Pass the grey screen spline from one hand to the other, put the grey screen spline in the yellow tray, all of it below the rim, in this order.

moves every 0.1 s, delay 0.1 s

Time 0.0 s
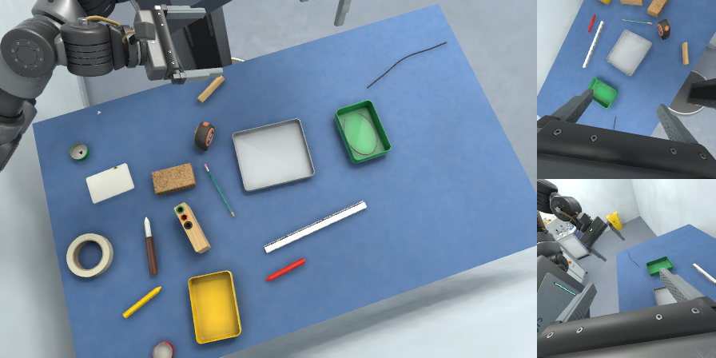C575 R474661360586540533529516405110e369667311 L528682392490588455444533576110e563594476

hold
B505500504
B517500514
B529501524
Le493496502 B532501527
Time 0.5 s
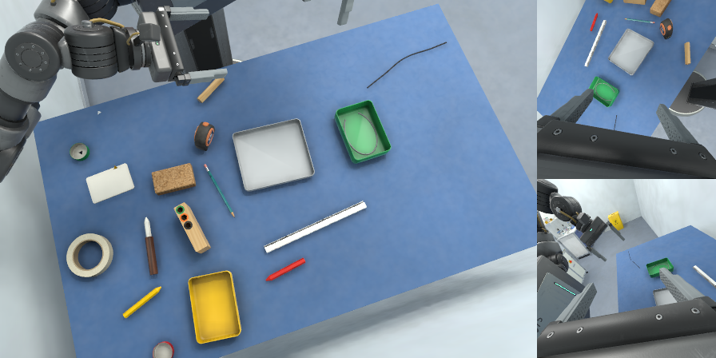C575 R477660358585540534531515406110e373667307 L531682392491588454442533574110e564594475

B523500518
Le504502499
hold
hold
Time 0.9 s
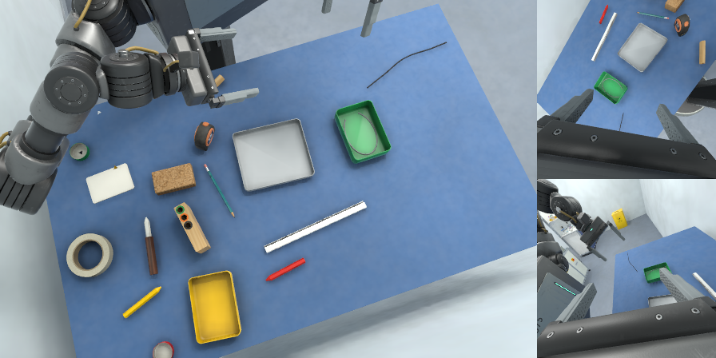C575 R488661351583540539535516408110e386668295 L540683387493589454439532572110e568594473

hold
hold
hold
hold
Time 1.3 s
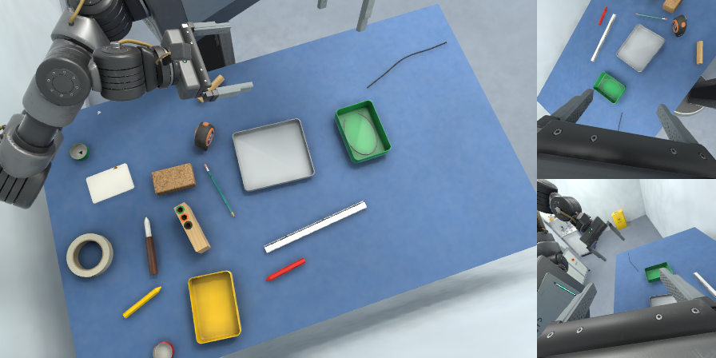C575 R488661351583540538535516408110e386668296 L540683388493589454439532572110e568594473

hold
hold
hold
L508506488500498501460e513508487
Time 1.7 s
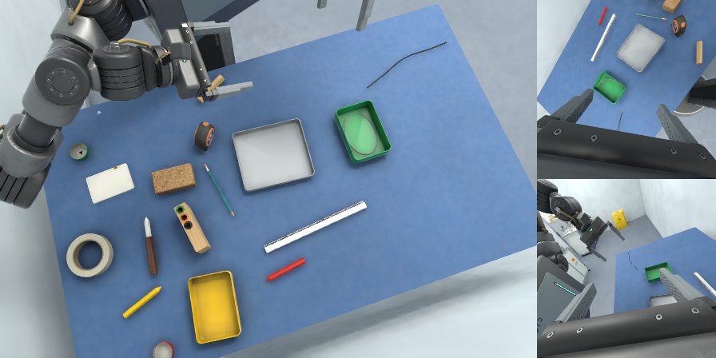C575 R487661352583540538535516408110e386668296 L539682389493588454439533572110e568594473

L515513478500495503460e527518473
L521522469501491505460e538528461
L525529466500487506460e540536457
L524536468500485507460e535538459
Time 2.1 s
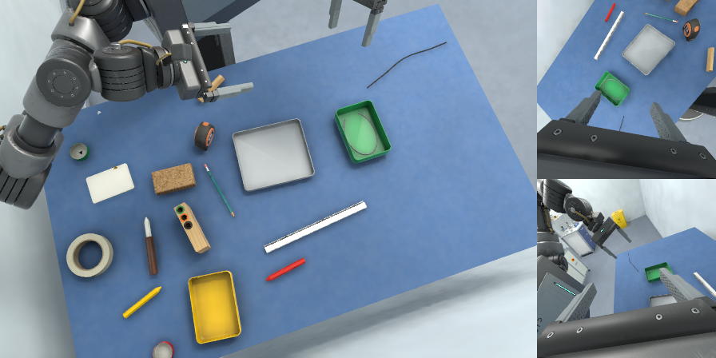C575 R487661352583540538535516408110e386667296 L547690377493588454429528564071e581604459

L522539473500483507460e526534464
L519541476500482508467e518529467
L518541478500482508500e516529470
L518542478500482508500e521538473
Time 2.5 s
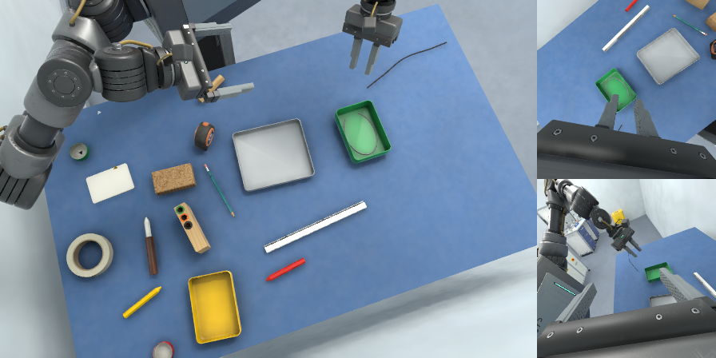C575 R487661352583540538535516408110e386667296 L555707367494588453413519545024e590618445

L519541478500482508500e520541476
L520542478500482508500e515538477
L519542477500483508500e511534478
L519542476500484508500e512541480
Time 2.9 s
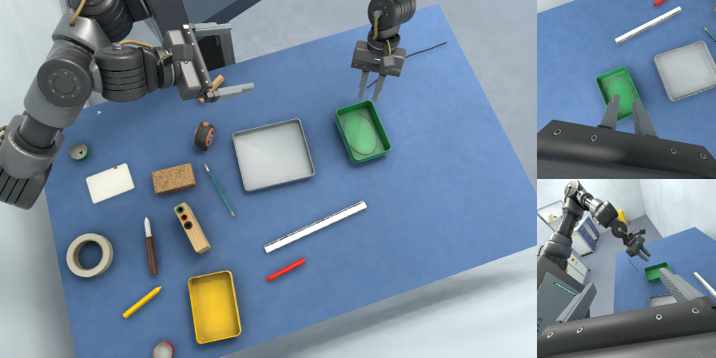C575 R487661352583540538535516408110e386667296 L563724358496588452403508522024e597633436

L520543474500486506500e512546481
L522543473500490504500e508543482
L521539474499494503500e503536482
L517531479499496502500e500525485
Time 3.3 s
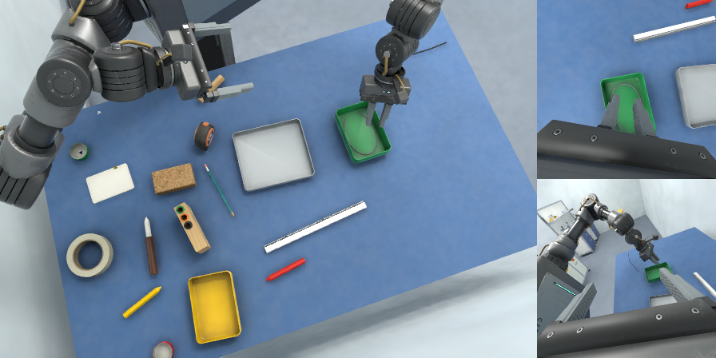C575 R487661352583540538535516408110e386667296 L570740348497588452400501508024e600647429

L512520485e500516491
L506510492
hold
hold
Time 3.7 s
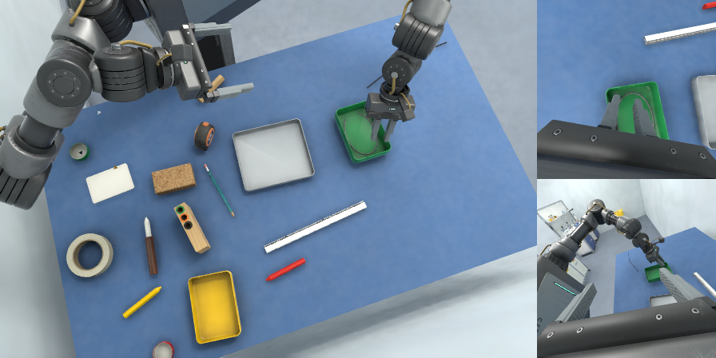C575 R487661351583540538535516408110e386667296 L575747343497588452400500506024e600655425

hold
L499509496
L499518492
L499523492
L500520494
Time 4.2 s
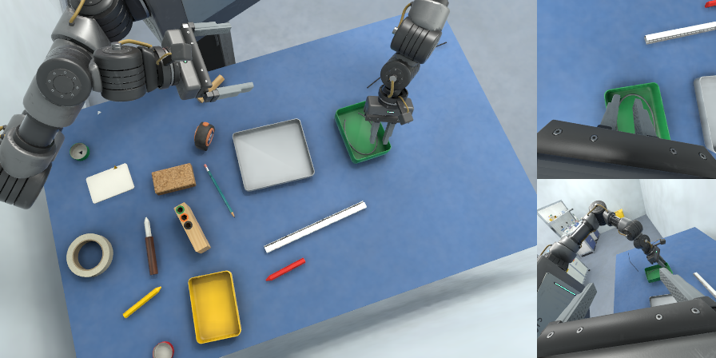C575 R487661352583540538535516408110e386667296 L574752341497588452400500506024e599659422

L499518498
L499515500
L500514500
L500513500500501500500
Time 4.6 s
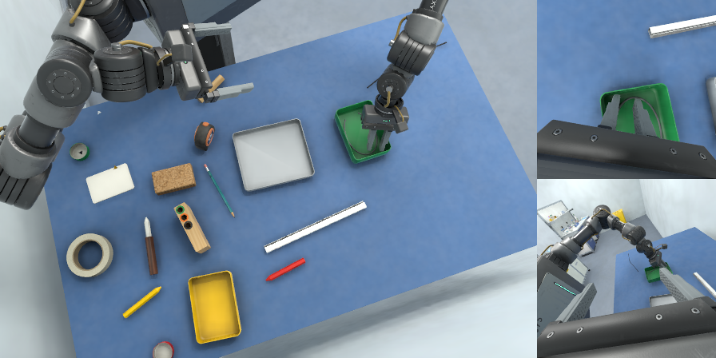C575 R487661352583540538535516408110e386667296 L574759340497587452400500506024e599665420

L500509500
hold
hold
L500501501500500500476
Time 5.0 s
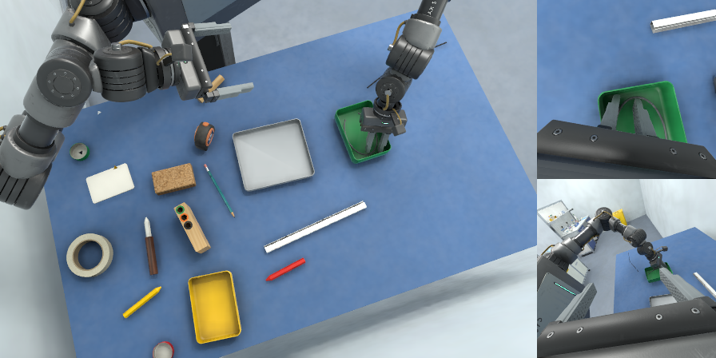C575 R487661352583540538535516408110e386667296 L574762340497587452400500507024e599666420

hold
hold
hold
L500501500
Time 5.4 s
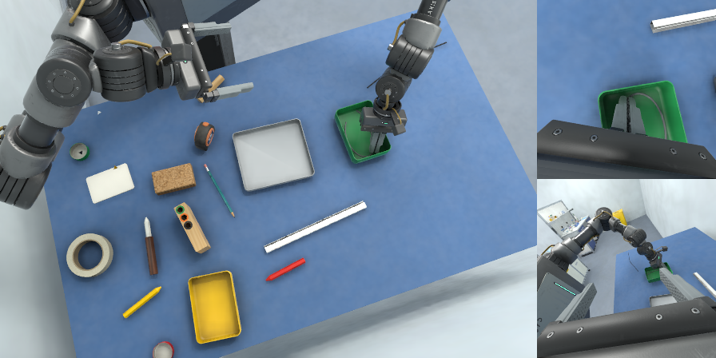C575 R487661352583540538535516408110e386668296 L574762340497587451400500507000e599666420

hold
hold
hold
hold
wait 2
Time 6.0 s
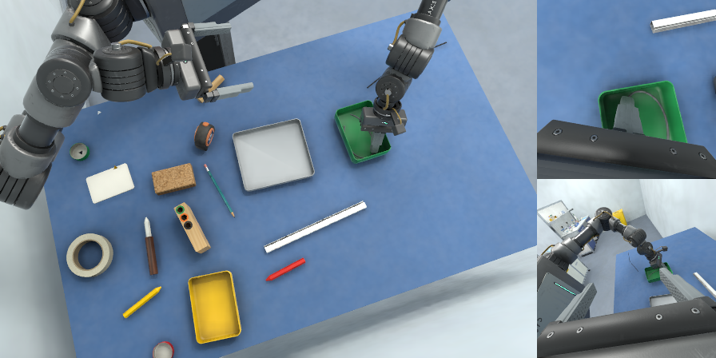C575 R487661352583540538535516408110e386668296 L574762340497587452400500507000e599666420

hold
hold
L500488500
L500476500
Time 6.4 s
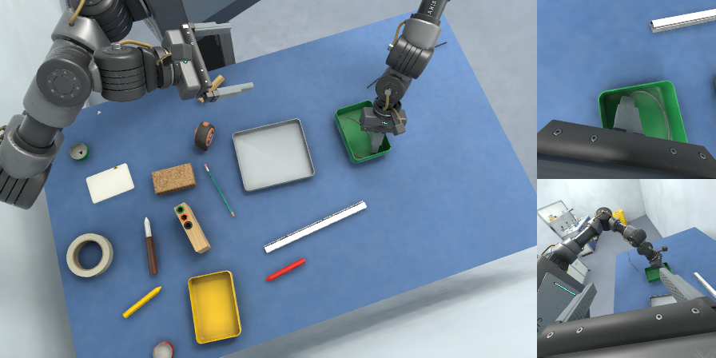C575 R487661352583540538535516408110e386668296 L574761340497588452400500507000e599665421

L500470499
L500476500e498480502
L500485500e498485501
Le499495500
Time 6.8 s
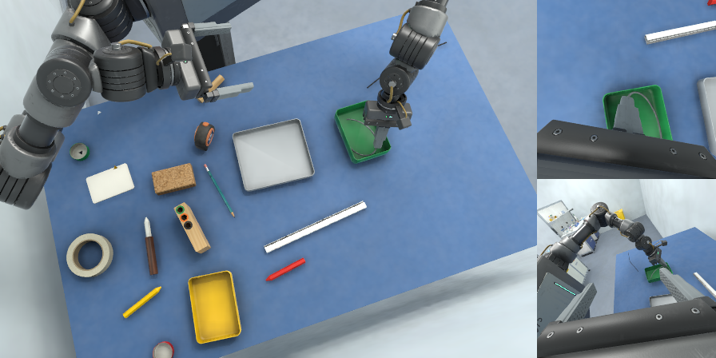C575 R487661352583540538535516408110e386668296 L574751340497587452400500507000e599659422

L500500500
hold
hold
R509506496499500500460 L500490500
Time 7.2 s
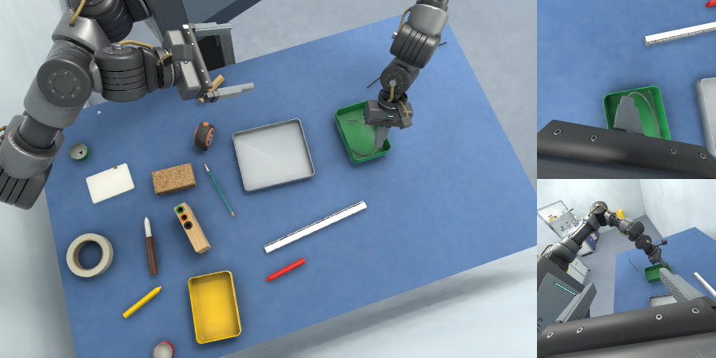C575 R487661352583540538535516408110e386668296 L574751340497587452400500507000e599658422

R519514490498500500460 L500480500
R530521485497499501460 L500469499498502501500
R537525482497499501460 L499464499497504501500
R540527481496500501460 L498462499495508502500
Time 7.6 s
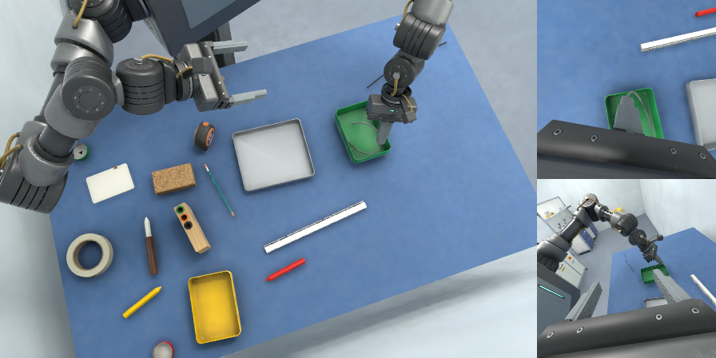C575 R496667347582542538536513408083e392671294 L574742340495587450400499509000e599654424

R540528480496500501460 L497466499494511503500
R540528480496500501471 L496472499492512503500
R541528479496500500500 L496477499492513503500e507497520
R541528479495500500500 L497480499492513503500e506499517
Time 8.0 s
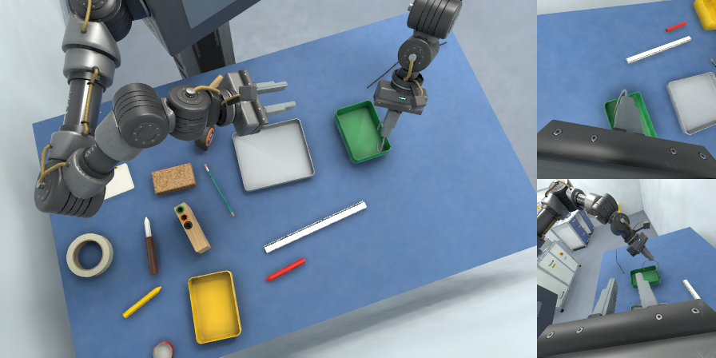C575 R514680338581545536537508407032e409680292 L572728339483581443403497526000e602649434

R541529479495500501500 L497479499492512503500
R540528480496500501500 L496479500491512504500
R540528481496500501500 L496480500491513504500
R542527484496500500500 L496480500492513503500
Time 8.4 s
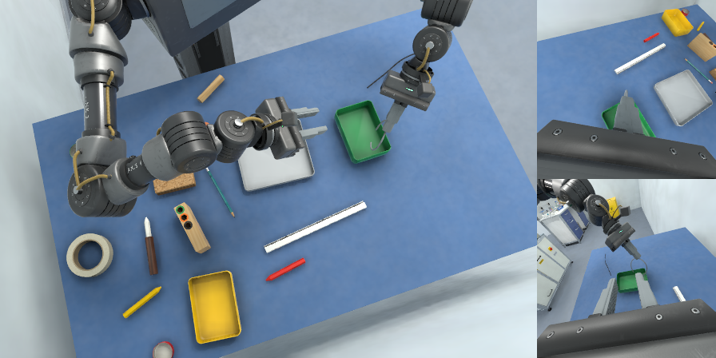C575 R531692330580549535538504407032e422686293 L571719339469572438410497543000e605650441

R543528488497500500500 L496480500492512503500
R541527496498500500500 L497481500493511503500
R539525502 L497484500494510503500
R531518505 L497487500495508502500
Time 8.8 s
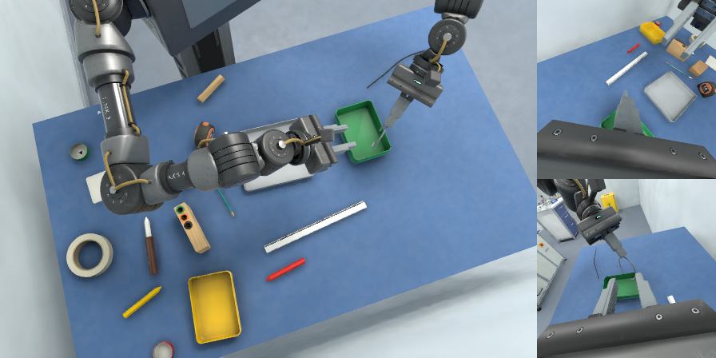C575 R546702327580550534539501408032e433689295 L570712339457565438417499556000e606650444

R521513506499501500500 L498491500496506502500
R511506504 L498495500
hold
L499499500
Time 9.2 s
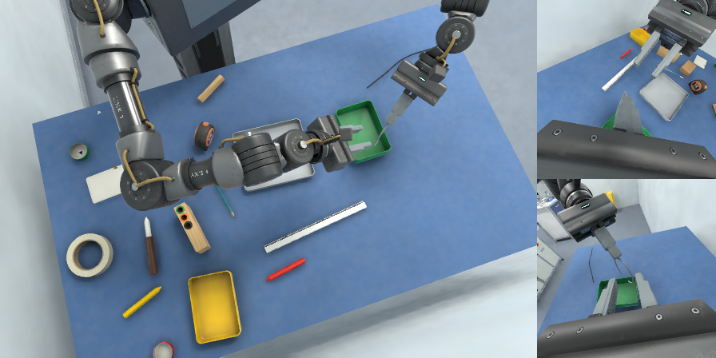C575 R554707329580550533538500407032e441692298 L569709339451562438421500561000e606651445

hold
hold
hold
hold
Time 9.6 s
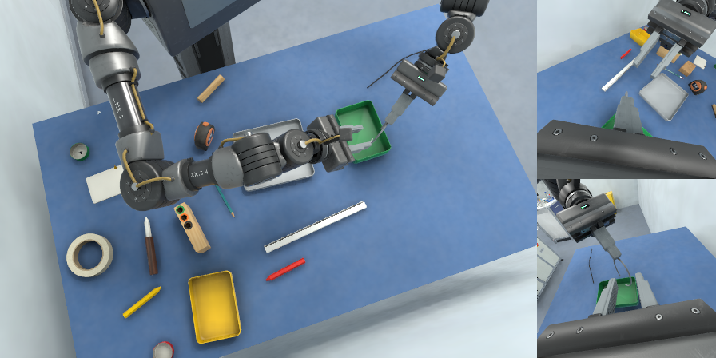C575 R554707329580550533538500407032e441692298 L569709339451562438421500561000e606651445

hold
hold
hold
hold
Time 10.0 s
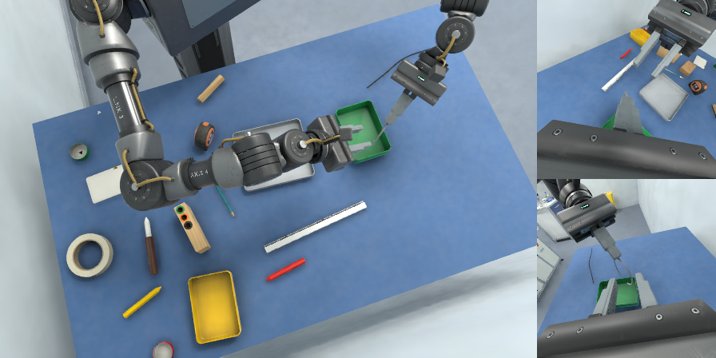C575 R554707329580550533538500407032e441692298 L569709339451562438421500561000e606651445

hold
R500500500
hold
hold
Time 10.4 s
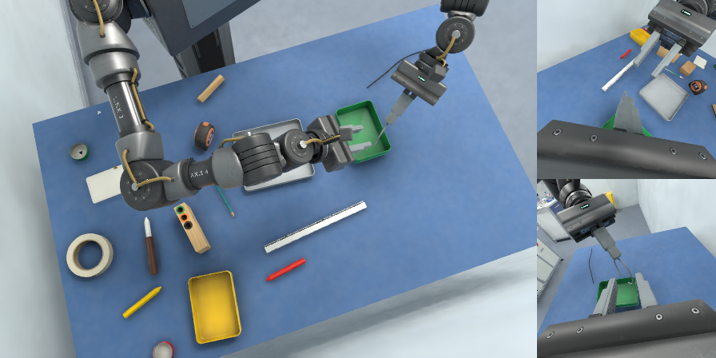C575 R554707329580550533538500407032e441692298 L569709339451562438421500561000e606651445

hold
hold
hold
hold
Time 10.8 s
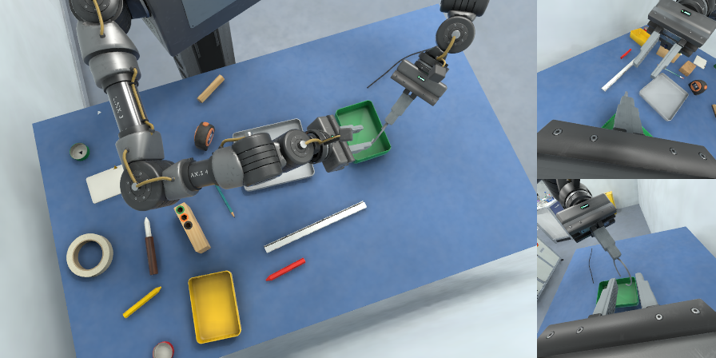C575 R554707329580550533538500407032e441692298 L569709339451562438421500561000e606651445

hold
hold
hold
hold
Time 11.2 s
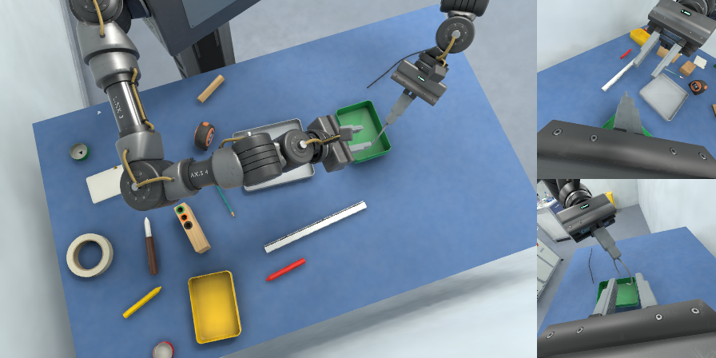C575 R554707329580550533538500407032e441692298 L569709339451562438421500561000e606651445

hold
hold
hold
hold
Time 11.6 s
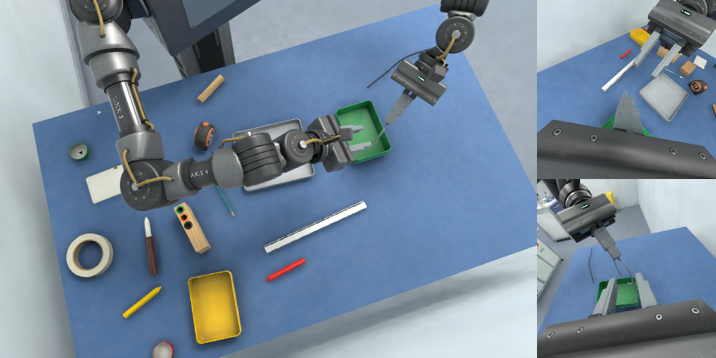C575 R554707329580550533538500407032e441692298 L569709339451562438421500561000e606651445

hold
hold
hold
hold
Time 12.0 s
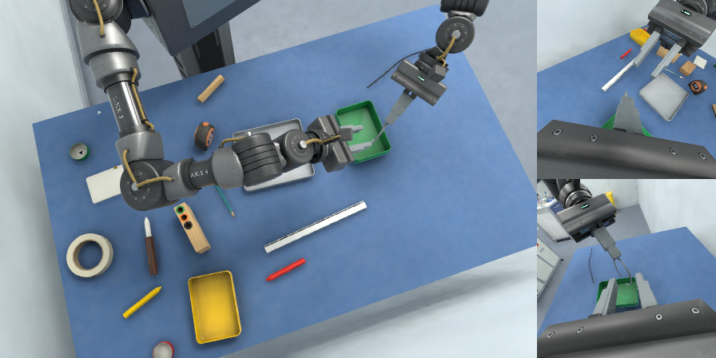C575 R554707329580550533538500407032e441692298 L569709339451562438421500561000e606651445

hold
hold
hold
hold
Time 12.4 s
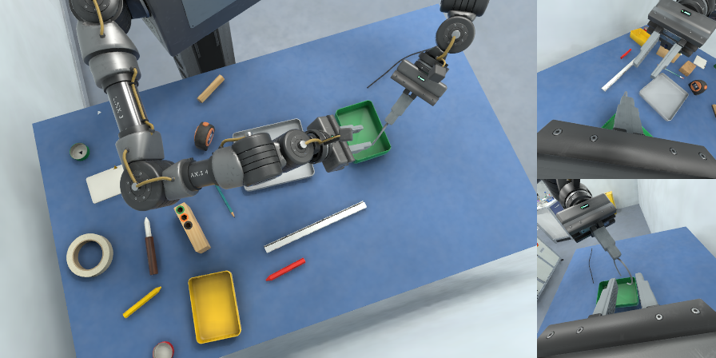C575 R554707329580550533538500407032e441692298 L569709339451562438421500561000e606651445

hold
R508505503
R516510507
R522513509
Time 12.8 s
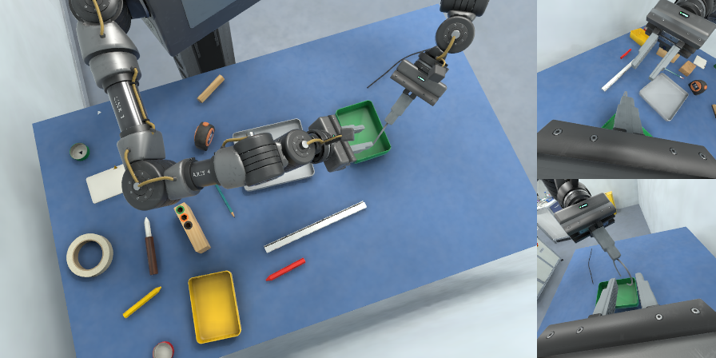C575 R556708330580550533538500407032e442692298 L569709339452562438421500561000e606651445

R522513509
R520512508
R515510507
R509505504
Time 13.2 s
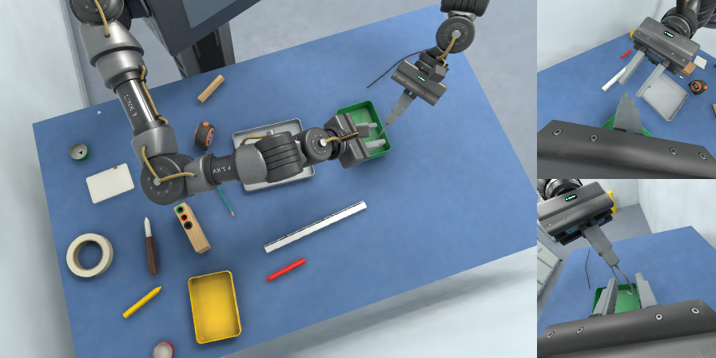C575 R565713334580550533538500408032e451695302 L569709339452562438421500561000e606651445

hold
R500500500
R499500500500500500468
hold
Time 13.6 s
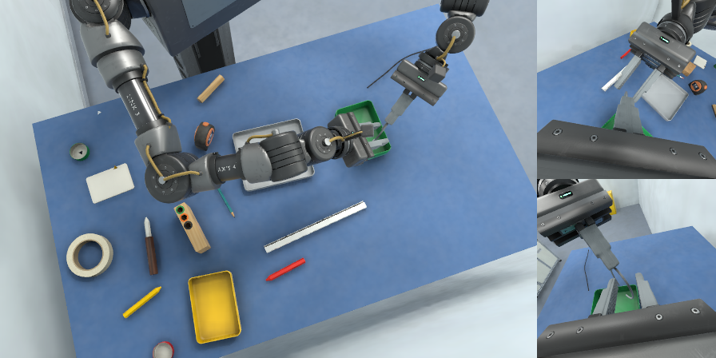C575 R566714334580550533538500407032e452695303 L569709339451562438421500561000e606651445

hold
hold
hold
hold
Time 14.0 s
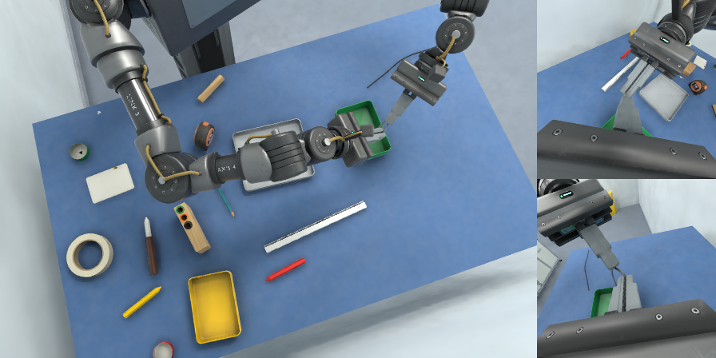C575 R566714334580550533538500407002e452695303 L569709339451562438421500561000e606651445

hold
hold
hold
hold
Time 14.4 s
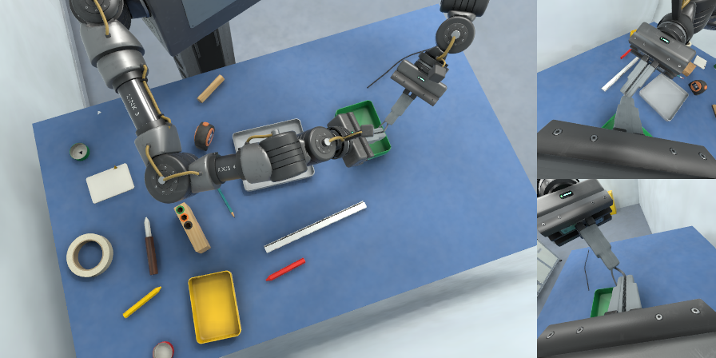C575 R566714334580550533538500407002e452695303 L569709339451562438421500561000e606651445

hold
hold
hold
hold
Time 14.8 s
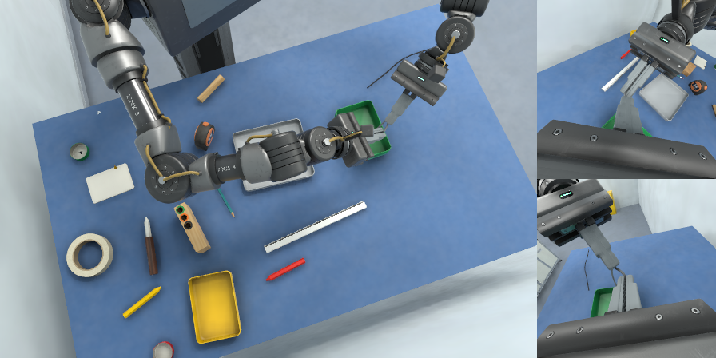C575 R566714334580550533538500407002e452695303 L569709339452561438421500561000e606651445

hold
hold
hold
L500500500500500500530
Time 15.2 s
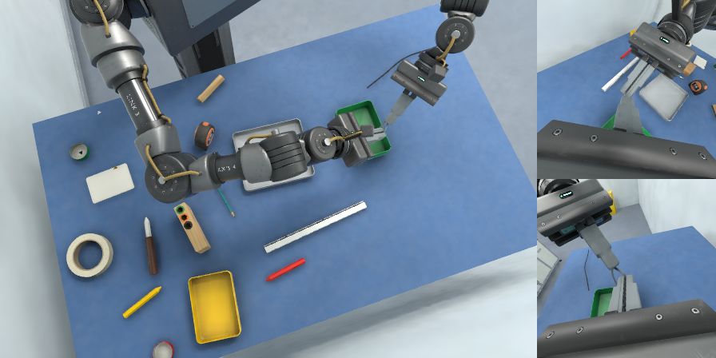C575 R566714334580550533538500407002e452695303 L569709339451562438421500561000e606651445

hold
hold
hold
hold
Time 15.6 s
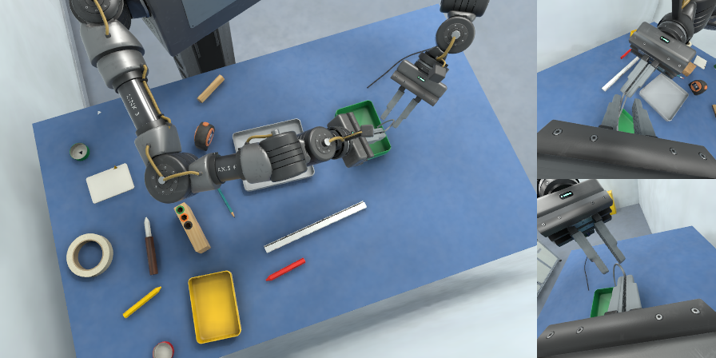C575 R566714334580550533538500407002e452695303 L569709339451561438421500561029e606651445

hold
L503495505
L509488512
R494500497500501500500 L516480521
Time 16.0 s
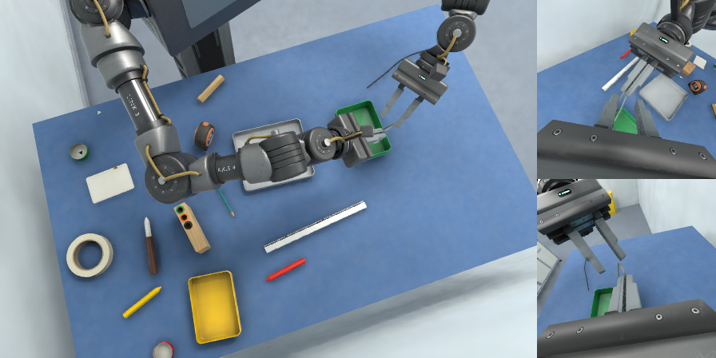C575 R566714334580550533538500407002e452695303 L571707341452561438421500561030e607650448

R484499489500503501500 L522474529e501486533
R472499479499505502500 L526472535
R462499472499506502500 L528474537
R456499468499507502500 L528477537
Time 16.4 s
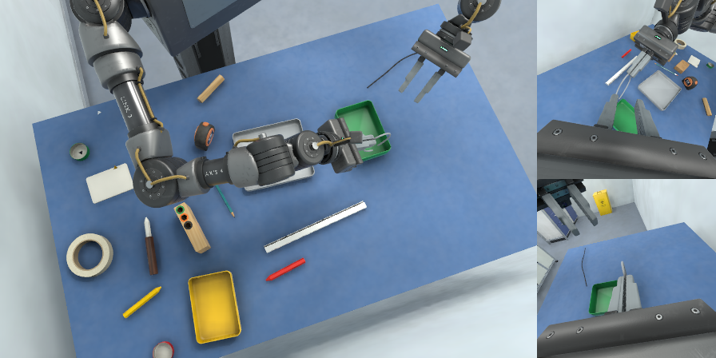C575 R558714328581552528533500406002e446695300 L580698352452561437421500561030e607647459

R455499466500508503500 L529481537
R455499465500508503500 L526485533
R455499466499508503500 L520489525
R455499467499508504500 L512493515
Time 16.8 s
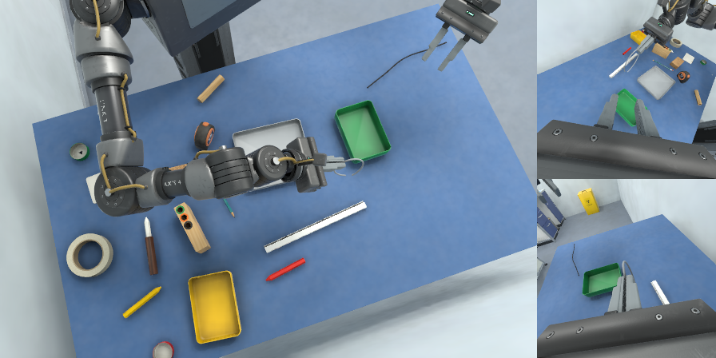C575 R538714312582555517521500402002e423694294 L591690368452561437421500561030e606646476

R455500466500508504500 L505497506
R455500466500508503500
R454500465500508503500
R454499466500508503500
